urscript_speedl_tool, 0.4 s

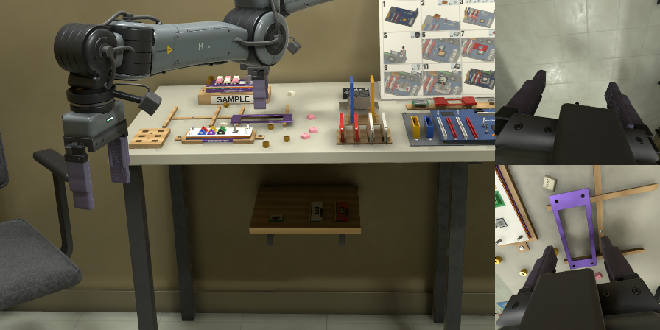R 7 555 1945, 0 100 1, 9 -1 100, 71. L -236 447 1134, 0 100 0, 37 0 93, 94. Base. Camera 616, -2 35 94, 100 5 0

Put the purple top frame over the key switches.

speedl(in_tool([0.001, -0.003, 0.039, 0.01, 0.01, 0.00]), a=5) # right
rq_move(64) # right
speedl(in_tool([0.000, 0.000, 0.000, 0.00, 0.00, 0.00]), a=5) # left
rq_move(0) # left
set_base([0.000, 0.000, 0.000])
